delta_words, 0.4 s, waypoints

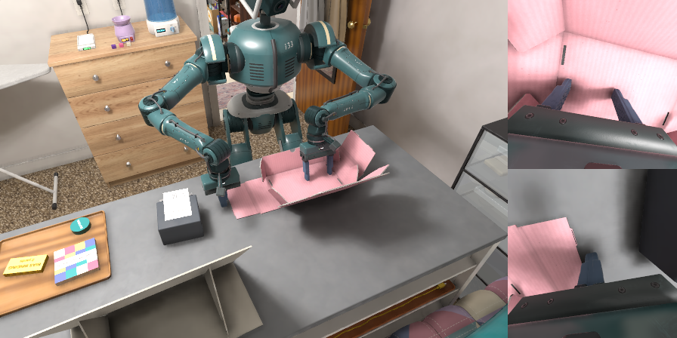R -124 793 734, 0 100 0, -94 0 -34, 0. L 198 788 855, 8 97 -24, -95 0 -32, 75. Base. Camera 805, -2 66 75, 100 3 0

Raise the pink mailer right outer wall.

R right 10 down 1 away 3 tipaway 0 open 1 L down 18 tipaway 1 close 1 B500500500
